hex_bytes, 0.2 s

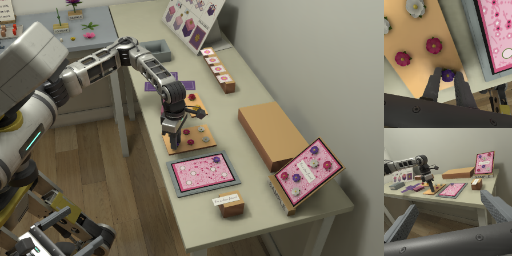R -250 749 533, 66 7 75, 75 2 -66, 110. L -53 901 981, 0 100 0, -33 0 -94, 24. Base. Camera 929, 0 65 76, 100 0 0

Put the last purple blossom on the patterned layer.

8008008008008008000007FE7FB7F1800800800CCA800800800
